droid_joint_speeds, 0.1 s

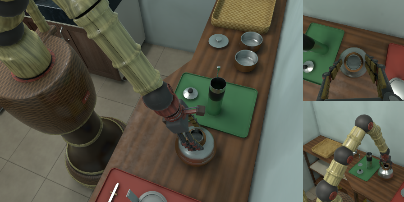R joints 11 46 -1 107 52 12 107, 714 -82 144, 38 9 -92, 23 -97 0, 79. Torso joints 350. Base. Camera 766 -427 930, -27 47 -84, 94 31 -13

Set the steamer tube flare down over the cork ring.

[0.01, -0.06, -0.15, 0.07, -0.51, 0.13, 0.43, 0.40, 0.000, 0.000, 0.000, 0.00]
